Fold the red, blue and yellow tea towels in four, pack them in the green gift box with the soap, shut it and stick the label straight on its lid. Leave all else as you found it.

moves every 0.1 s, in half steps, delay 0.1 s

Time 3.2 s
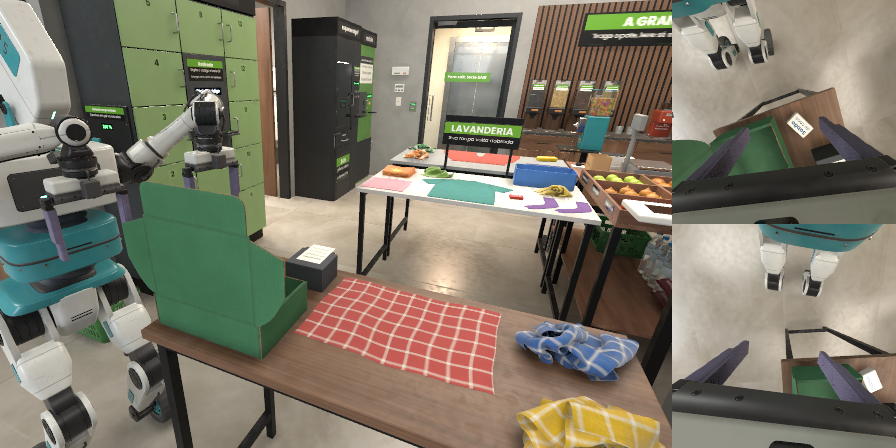C522 R363594442500600500558500582128e312539389 L417589493500600500557500582128e394521565

hold
R499488496496498495500 L505490509499494493500
R500468487493496488500 L510474523499484486500
R498454484492496483500 L513464533498478478500
R498452481491494482500 L514462535498476478500
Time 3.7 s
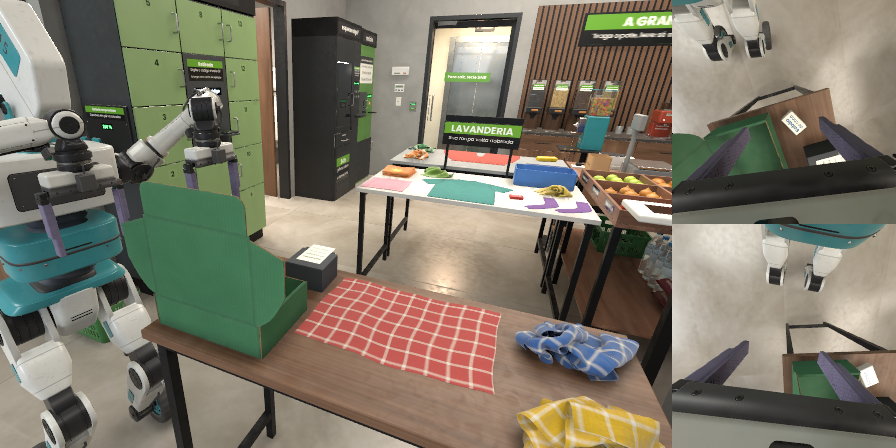C522 R363590440506600497556499583128e310537388 L418585496507600499551497586128e392520568

R500454480491494482500 L516462533498476478500
R498454481491496482500 L516462533500476477500
R498454481489496483500 L514460535500476477500
R498452481489494483500 L514460535498476478500
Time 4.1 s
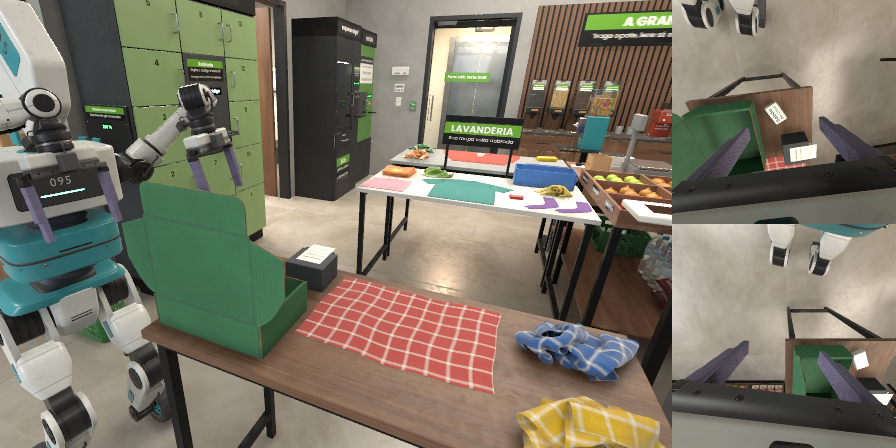C522 R363579436520597490553498585128e303532387 L421576504525597501533490594128e386517575

R499452483491494482500 L516462536498478478500
R499454483491494482500 L514462535498478478500
R498454481489496483500e468480497 L514460535500476477500
R498452481489496483500e466480499 L516460536500476477500
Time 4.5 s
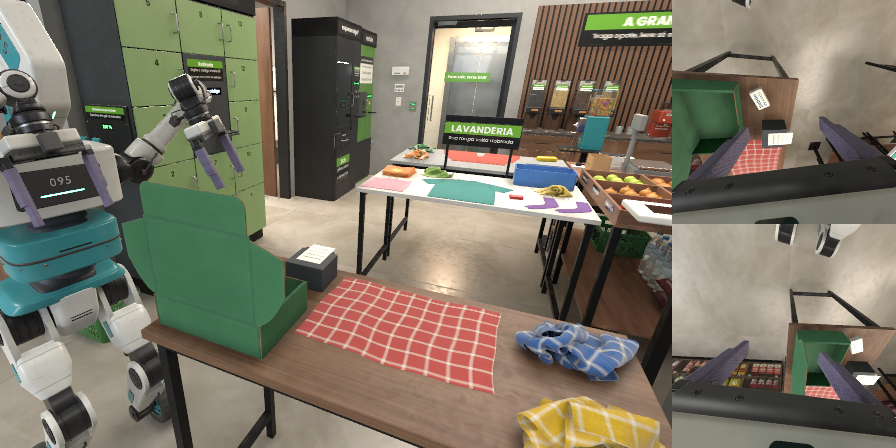C522 R362568432536592483548497588128e295527385 L425567513542590507511488599128e378514581

R499450483491494482500 L513460536498476478500
R499452483491494482500 L513460536498476478500
R498452481491496482500 L516460536500476477500
R499452483491494482500 L514460537500476477500
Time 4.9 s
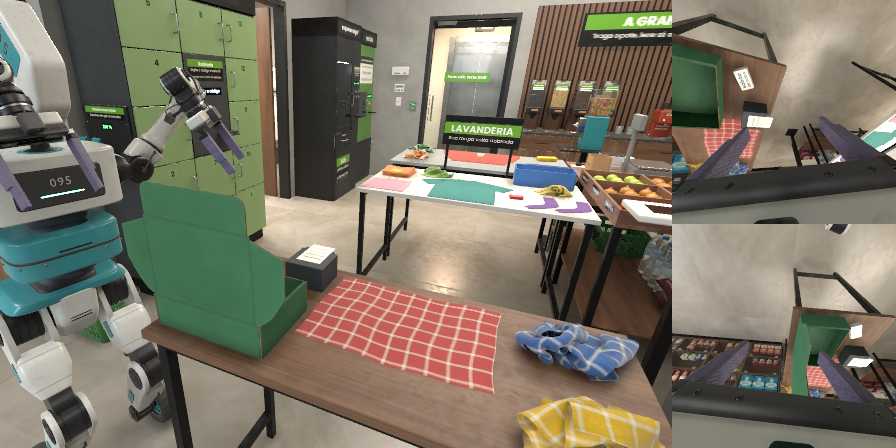C522 R362557428549584479544497590128e288525384 L428558521555582515490489599128e373513583

R499452483489494483500 L511460537498478478500e483494508
R499450483488496481500 L511458537498478478500e487494505
R498450484491496482500 L514460537500476477500
R496450482491494482500 L513460536500476477500
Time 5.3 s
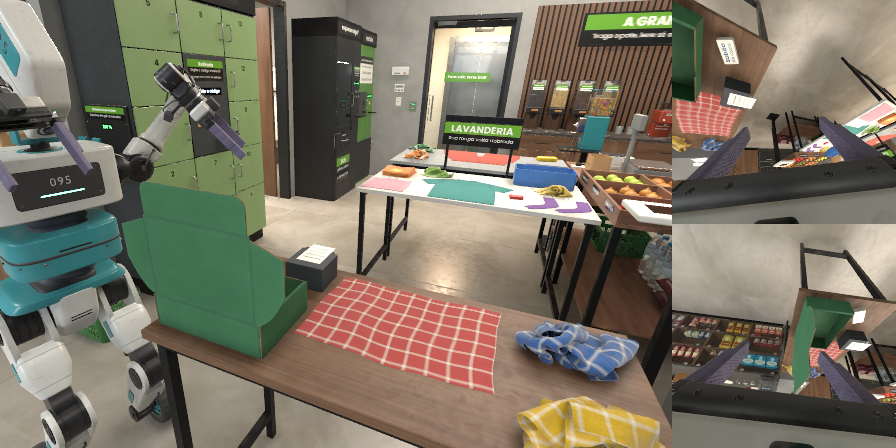C522 R362546424561575475540498592128e282524383 L431549529565572525471493596128e369511585

R498450481491494482500 L510458535498476478500
R499452483491496482500 L510458538498476478500
R499464488492498486500 L509470528500484484500
L504488512501492492500
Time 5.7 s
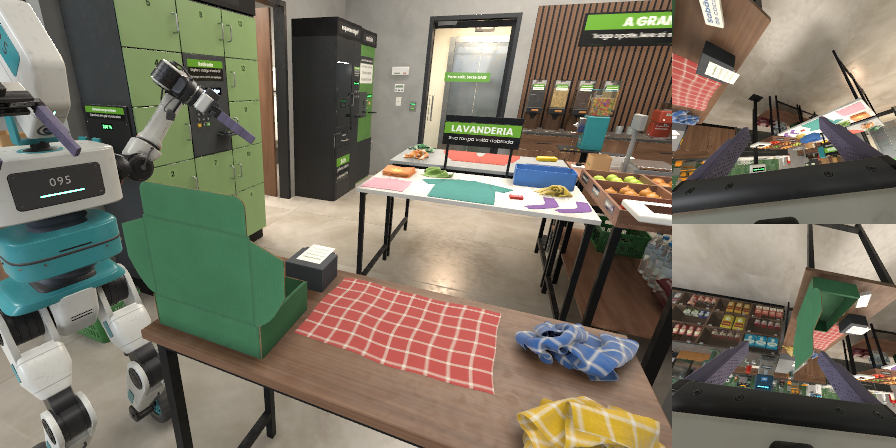C522 R361536420571565472536500593128e277524382 L433540537570562535456500590128e365509585

L501498502500498497500
R502500499
R500500500 L500500500
B500500502
B500500506
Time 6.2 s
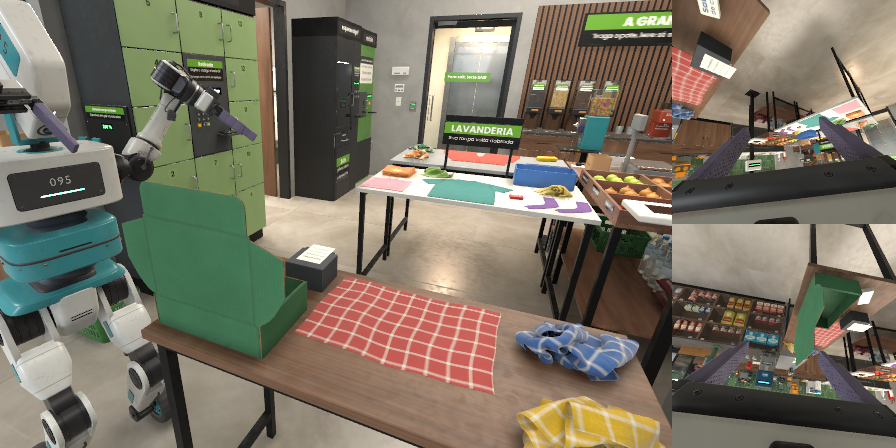C522 R361535420571564472537500593128e277524382 L433540537571561535455500589128e364509585

B500500512
B500500518
B500500524
R501500502500498500500 B500500530
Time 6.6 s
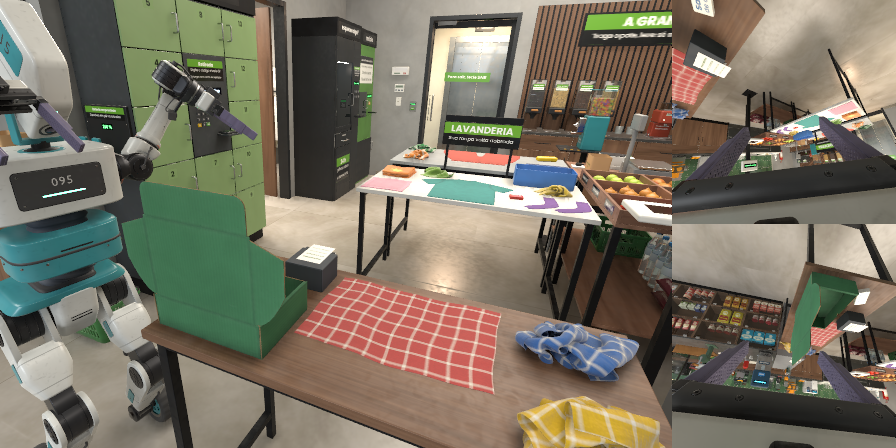C522 R365535423572564475532500595128e284524381 L432540543569561538451500587128e360509588

L500500503 B500500536
B500500541
B500500546
B500500552
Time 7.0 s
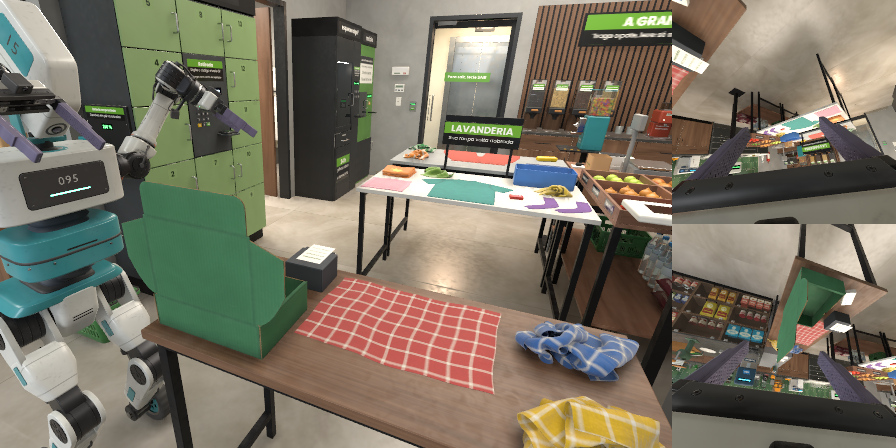C522 R372535431575564483522500598128e294524381 L427540557565561545443500582128e352509594

B500500556
B500500560
L498500501 B500500564
R501500502 B500500568
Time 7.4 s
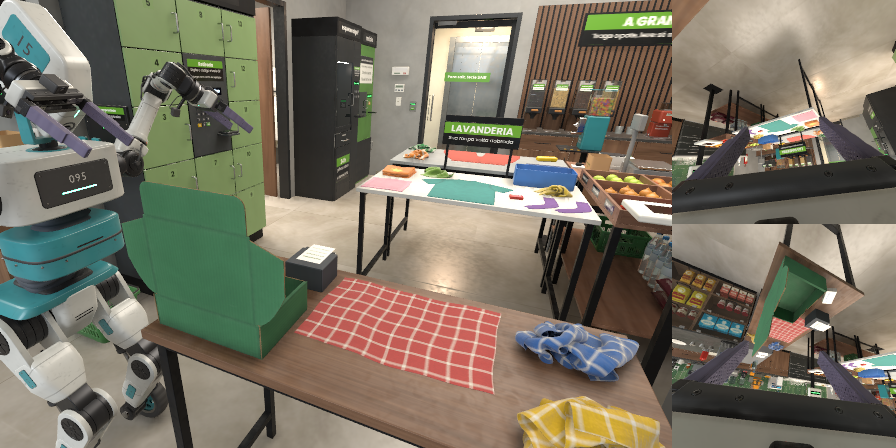C522 R384535448577564498503500600128e321524384 L413540582555561557428500569128e330509606

B500500572
B500500575
B500500577
B500500579
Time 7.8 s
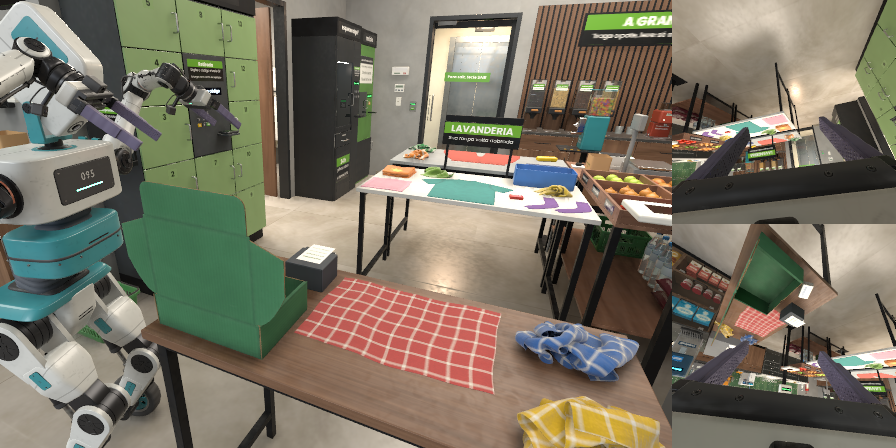C522 R393535468575564513483500599128e341524391 L395540605543561566416500554128e311509611

B500500581
B500500582
B500500583
B500500583
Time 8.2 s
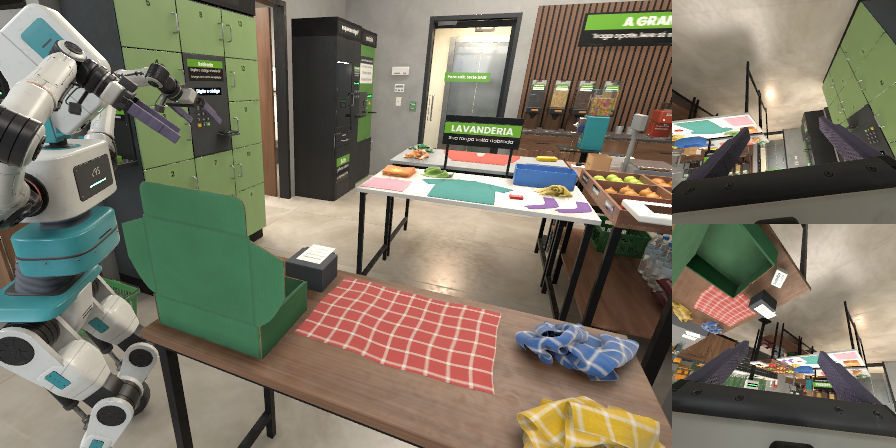C522 R398535498569564534456500590128e372524412 L362540630523561576404500528128e276509611

B500500583
B500500583
B500500582
B500500580
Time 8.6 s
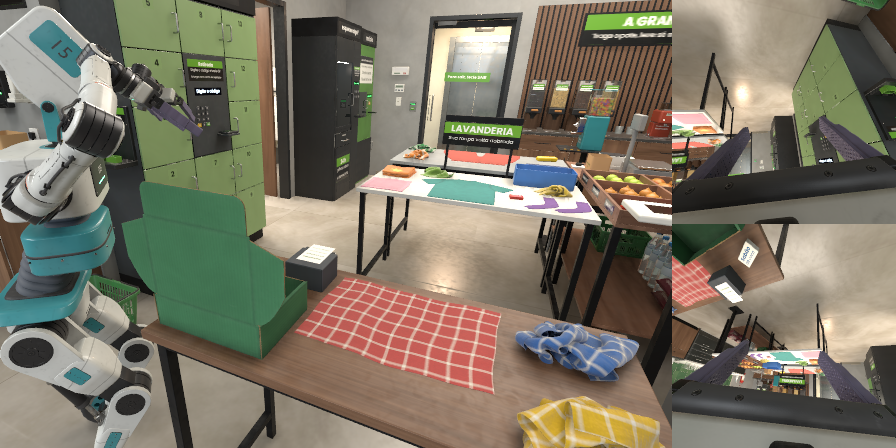C522 R396535525558564550435500576128e392524436 L327540643502561579400500503128e249509604

B500500579
B500500577
B500500574
B500500570
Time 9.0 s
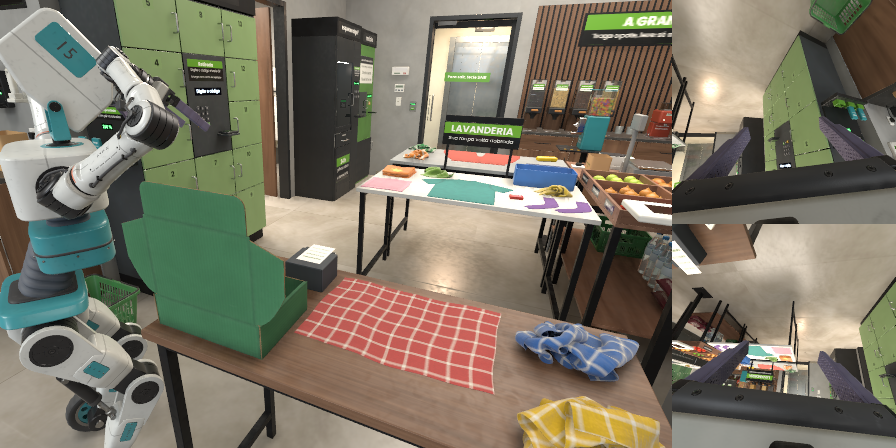C522 R388535547546564561420500560128e403524455 L296540648486561578402500481128e231509595

B500500567
B500500564
B500500560
B500500555
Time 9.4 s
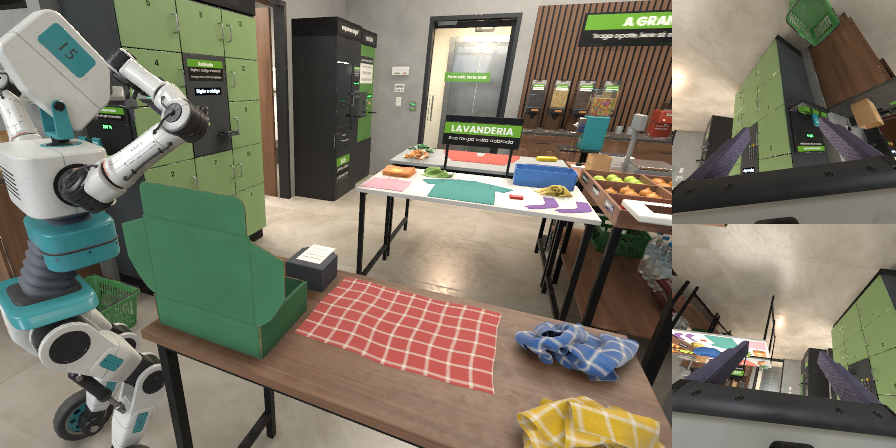C522 R377535566532564569409500542128e410524480 L265540645470561573408500461128e213509580

B500500550
R502500499 B500500545
B500500540
L503500500 B500500535
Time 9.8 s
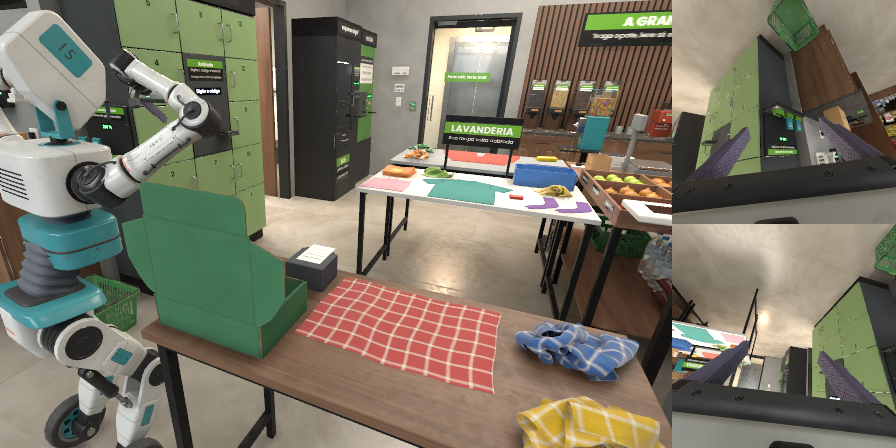C522 R365535579521564574404500527128e412524498 L242540639458561567415500447128e201509566

B500500530
B500500524
B500500517
R502500499 L501500502 B500500511
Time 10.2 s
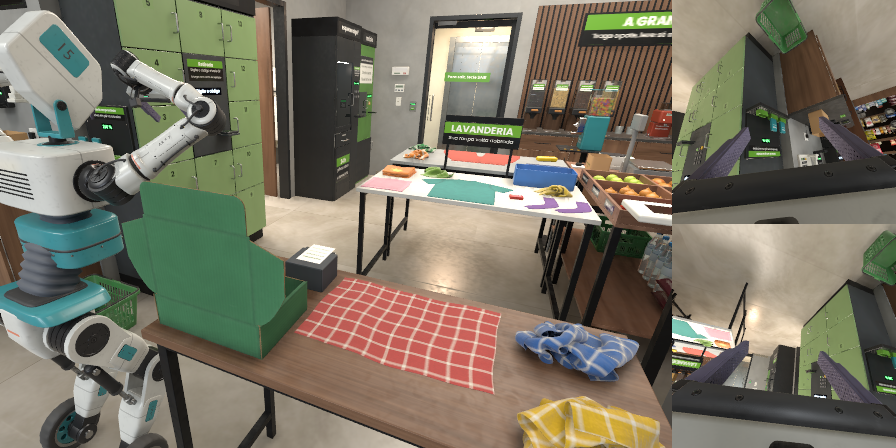C522 R358535585514564575402500518128e412524510 L230540634452561563421500439128e196509558

hold
B503500501
B512500500
B523500500
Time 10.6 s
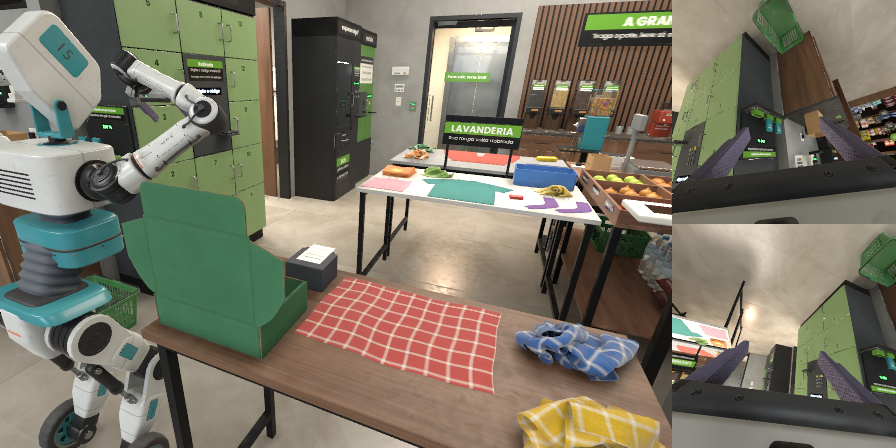C522 R356535587512564576401500516128e412525513 L227540633451561562422500438128e195509556

B533500499
B542500499
B549500499
L501500502 B556500499
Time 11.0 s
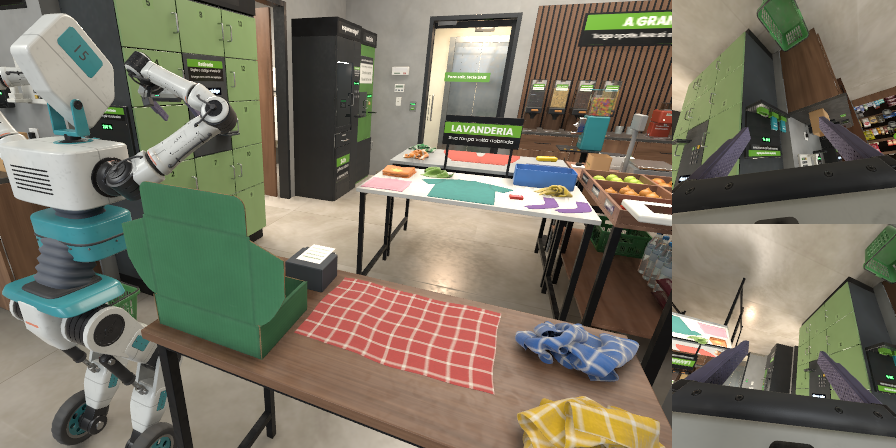C522 R362535599512564576401500516128e417525525 L233540646451561562422500438128e200509569

B561500499
B564500499
B565500499
B565500499
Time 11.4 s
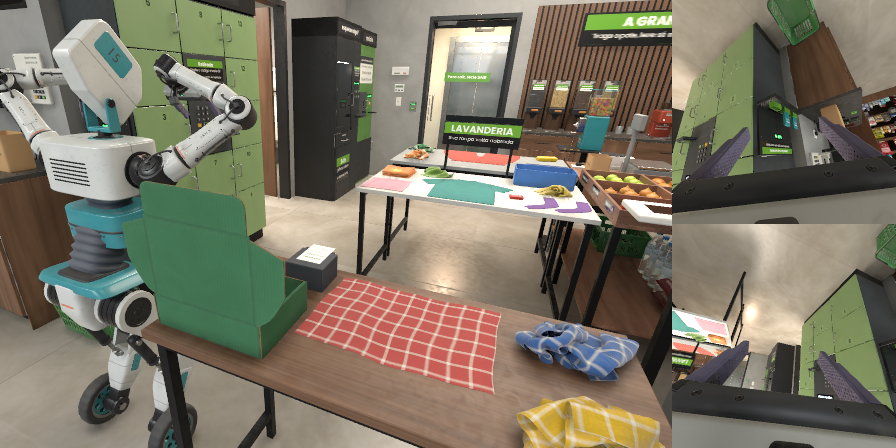C522 R374535627512564576401500516128e431525555 L246540674451561562422500438128e214509600

B563500499
B560500499
B555500499
B548500499
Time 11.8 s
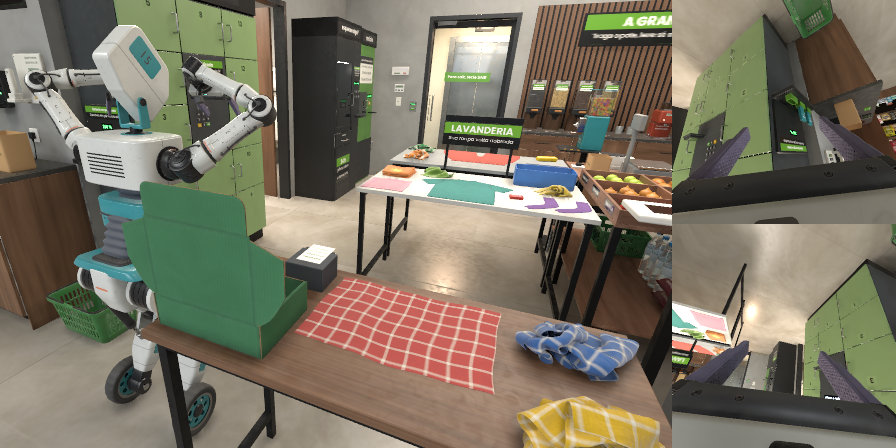C522 R384535649513564575401500516128e439525574 L256540697451561562421500438128e223509620

B539500499
B530500499
B520500499
B510500500
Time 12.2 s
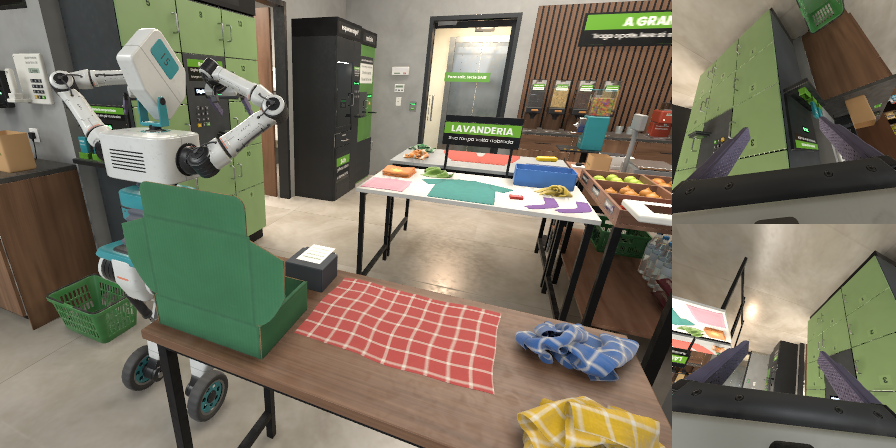C522 R393536667513564575401500517128e447525592 L264540715451561562421500438128e231508639

B504500499
B505500494
B511500487
B518499480
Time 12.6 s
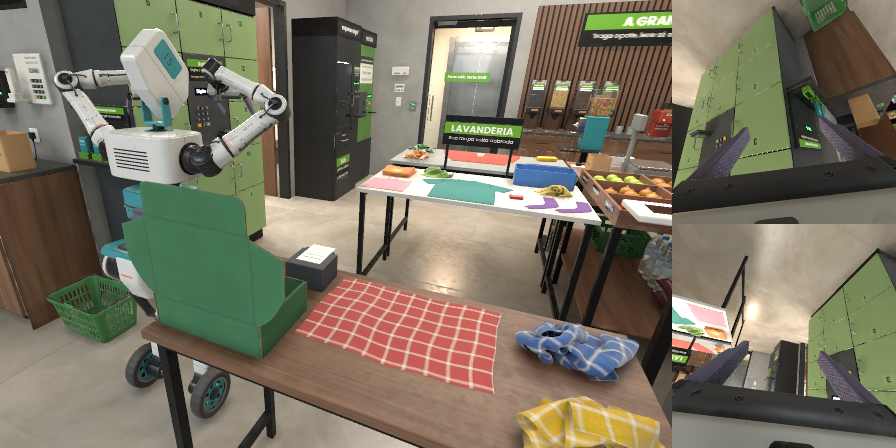C522 R394535668514564575402500518128e449525593 L267540718452561563420501439128e233509643

B524499474
R503500500 B529499469
L501500502 B534499463
R503500500500502500500 B539499457
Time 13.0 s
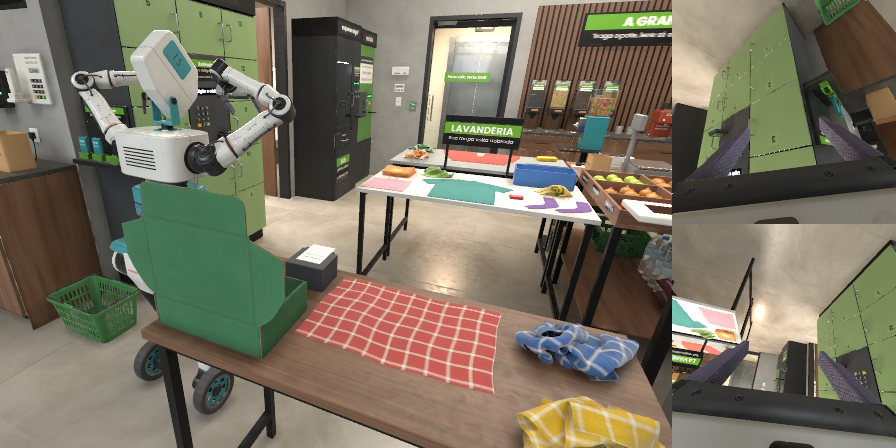C522 R407535672520564574404500526128e455525592 L284540732458561567416500446128e245509663

R503502500 L504502502 B543498452
B547498447
B552497443
B556497439
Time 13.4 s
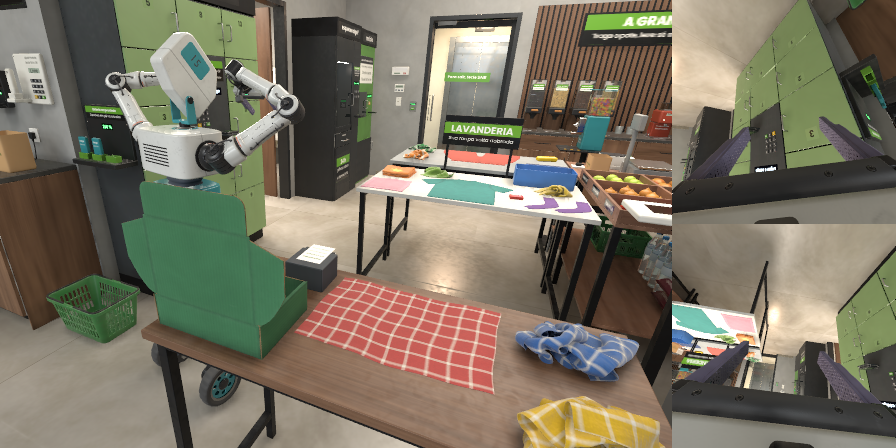C522 R426535676531564570408500540128e461524591 L312540752467561572409500458128e262508685

B559496434
R502500499 B562496430
L502498499 B565496428
B567496426
